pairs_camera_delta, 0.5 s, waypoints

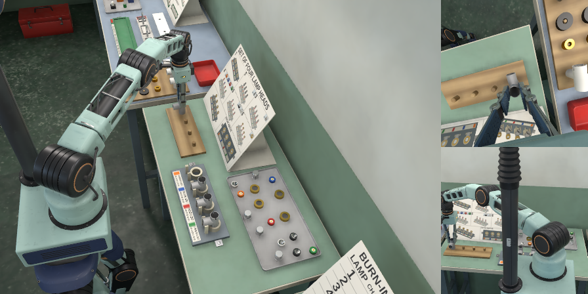R -158 -190 1677, -4 68 73, -29 -70 65, 25. Base. Camera 1182, 4 -68 -73

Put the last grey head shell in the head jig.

position x=+3 y=-18 z=-29 grip=-9
